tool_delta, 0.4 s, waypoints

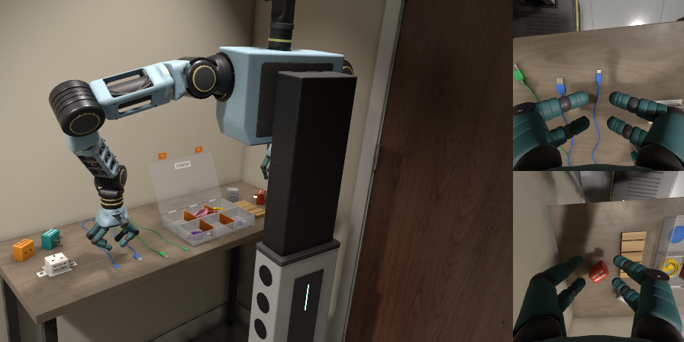R 118 568 1602, 0 100 0, -74 0 -67, 40, tips 19 -28 131, 19 28 131, -19 28 131, -19 -28 131. L -359 651 1116, 0 100 -1, -78 0 -63, 22, tips 19 19 109, 19 -19 109, -19 -19 109, -19 19 109. Base. Camera 1465, 3 33 95, 100 -8 0

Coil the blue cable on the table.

R500500500500500500501t500500500i500500500m500500500r500500500 L502503554500499492501t500500500i500500500m500500500r500500500 B500500500
